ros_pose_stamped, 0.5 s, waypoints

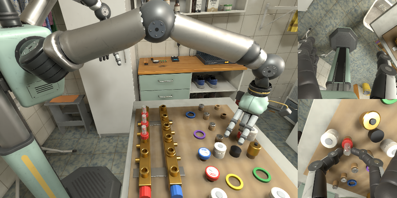R 515 -733 82, 1 0 -100, -100 8 -1, 14, tips 0 -17 145, 23 103 129, 0 15 147, -23 102 129. L 408 -47 239, 0 0 -100, 0 -100 0, 126, tips 0 76 145, 23 -74 147, 0 -74 147, -23 -74 147. Base. Camera -35 -788 482, 60 61 -52, 70 -72 -4
right_pose: {position: {x: 0.5150, y: -0.7326, z: 0.0816}, orientation: {x: -0.677, y: 0.736, z: -0.002, w: 0.003}}
right_gripper: {position: 0.0143}
right_thumb: {thumb_x: 0.0000, thumb_y: -0.0173, thumb_z: 0.1451}
right_index: {index_x: 0.0230, index_y: 0.1027, index_z: 0.1291}
right_middle: {middle_x: 0.0000, middle_y: 0.0147, middle_z: 0.1468}
right_ring: {ring_x: -0.0230, ring_y: 0.1024, ring_z: 0.1293}
left_pose: {position: {x: 0.4084, y: -0.0470, z: 0.2388}, orientation: {x: -1.000, y: 0.000, z: 0.001, w: 0.001}}
left_gripper: {position: 0.1261}
left_thumb: {thumb_x: 0.0000, thumb_y: 0.0757, thumb_z: 0.1449}
left_index: {index_x: 0.0230, index_y: -0.0741, index_z: 0.1465}
left_middle: {middle_x: 0.0000, middle_y: -0.0741, middle_z: 0.1465}
left_ring: {ring_x: -0.0230, ring_y: -0.0741, ring_z: 0.1465}
base: {forward: 0.0000, left: 0.0000, turn_left: 0.000}

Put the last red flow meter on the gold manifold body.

right_pose: {position: {x: 0.5148, y: -0.7327, z: 0.0884}, orientation: {x: -0.677, y: 0.736, z: -0.002, w: 0.003}}
right_gripper: {position: 0.0000}
right_thumb: {thumb_x: 0.0000, thumb_y: -0.0022, thumb_z: 0.1384}
right_index: {index_x: 0.0230, index_y: 0.0918, index_z: 0.1382}
right_middle: {middle_x: 0.0000, middle_y: -0.0071, middle_z: 0.1364}
right_ring: {ring_x: -0.0230, ring_y: 0.0909, ring_z: 0.1386}
left_pose: {position: {x: 0.4082, y: -0.0470, z: 0.2388}, orientation: {x: -1.000, y: 0.000, z: 0.001, w: 0.001}}
base: {forward: 0.0000, left: 0.0001, turn_left: 0.000}
